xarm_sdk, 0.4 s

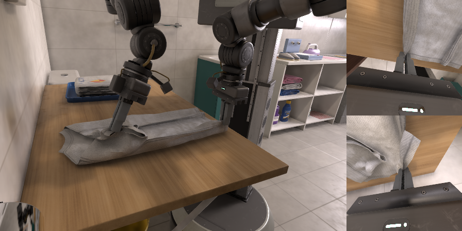R 641 -92 89, 44 -10 -89, 40 91 10, 3. L 334 65 49, -1 -2 -100, -50 -87 2, 5. Base. Camera 968 289 318, -77 -51 -37, -57 82 5
right.set_servo_cartesian([640.7, -92.4, 88.8, 173.6, 26.2, 153.4])
right.set_gripper_position(27)
left.set_servo_cartesian([333.8, 65.3, 48.8, 178.8, 0.1, -29.8])
left.set_gripper_position(40)
base.move(0.0, 0.0, 0.0)

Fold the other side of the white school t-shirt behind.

right.set_servo_cartesian([615.2, -137.1, 91.4, 171.5, 23.9, 144.4])
right.set_gripper_position(12)
left.set_servo_cartesian([326.5, 53.6, 50.0, 179.1, 0.0, -29.8])
left.set_gripper_position(55)
